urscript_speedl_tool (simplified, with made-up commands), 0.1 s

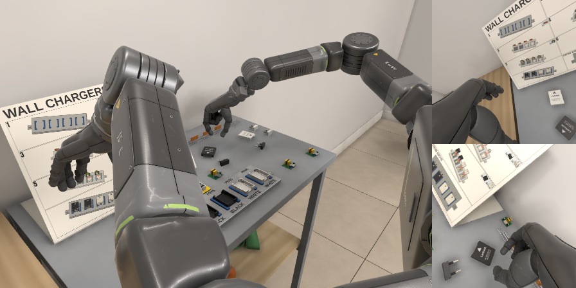R 15 455 911, 0 100 -1, -97 0 25, 12, tips 15 27 124, 15 65 125, 6 43 73, -10 40 65, -21 39 58. L -174 317 424, 0 100 0, 91 0 -42, 96, tips 15 12 123, 21 -106 124, 4 -106 125, -13 -107 122, -28 -104 102. Base. Camera 525, 1 48 88, 100 -3 0

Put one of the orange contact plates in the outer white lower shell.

right: speedl(in_tool([-0.236, 0.075, -0.005, -0.05, -0.10, 0.87]), a=5)
right: rq_move(218)
right: set_thumb([0.001, -0.023, 0.009])
right: set_index([-0.001, 0.054, 0.010])
right: set_middle([0.000, 0.000, 0.000])
right: set_ring([0.000, 0.000, 0.000])
right: set_little([0.000, 0.000, 0.000])
left: speedl(in_tool([0.000, 0.000, 0.000, 0.00, 0.00, 0.00]), a=5)
left: rq_move(0)
left: set_thumb([0.000, 0.000, 0.000])
left: set_index([0.000, 0.000, 0.000])
left: set_middle([0.000, 0.000, 0.000])
left: set_ring([0.000, 0.000, 0.000])
left: set_little([0.000, 0.000, 0.000])
set_base([0.000, 0.000, 0.00])
